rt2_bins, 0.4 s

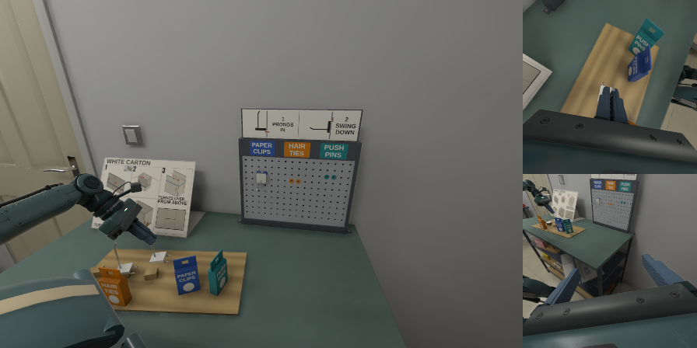R 388 -293 250, 44 85 -28, 89 -38 26, 110. L 285 619 139, 46 -39 -80, -66 -75 -1, 3. Base. Head 39 21. Camera 101 59 527, 72 59 -36, 64 -77 0

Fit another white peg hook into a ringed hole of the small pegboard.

0 128 128 128 128 128 128 0 182 92 154 125 118 173 254 128 128 128 128 128
